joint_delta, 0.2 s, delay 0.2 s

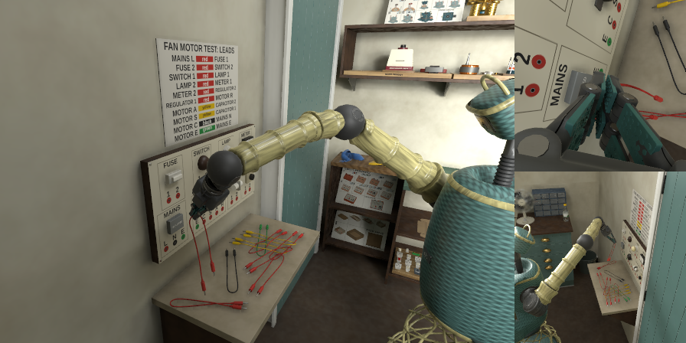R joints 127 -9 54 60 -77 -85 -9, 915 149 1077, 47 -44 -76, -75 25 -61, 2. Torso joints 481. Base. Camera 617 921 1500, 15 -93 -34, -99 -17 2

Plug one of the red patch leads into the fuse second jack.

R477516514523530497497498 B500500500
